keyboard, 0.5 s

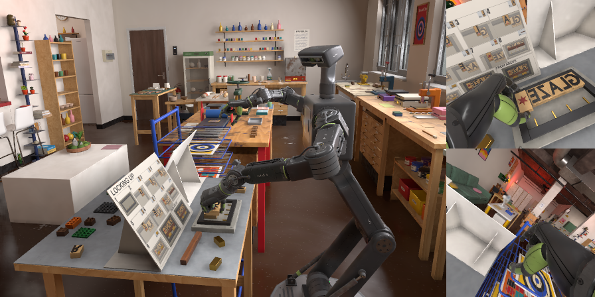R 11 338 1792, -51 86 -3, -86 -51 2, 37, tips 15 11 124, 15 82 126, 6 44 74, -10 40 66, -22 40 59. L -53 587 1255, 3 93 38, 99 3 -16, 28, tips 15 -17 124, 14 -77 125, 7 -45 63, -10 -43 56, -22 -42 51. Base. Camera 657, -1 26 96, 100 2 0

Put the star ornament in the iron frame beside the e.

L> w2 x15
